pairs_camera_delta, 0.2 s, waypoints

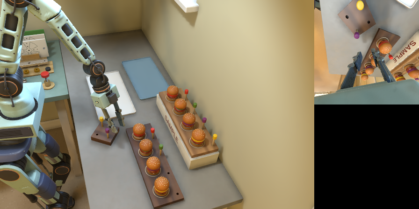R -172 89 1222, 25 82 51, 58 -55 60, 36. Base. Camera 1044, 4 -73 -69

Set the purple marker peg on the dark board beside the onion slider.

position x=-40 y=-6 z=+13 rotation rx=+0.0 ry=-0.4 rz=+0.5 | base forward=+0 left=+0 turn_left=+0.0
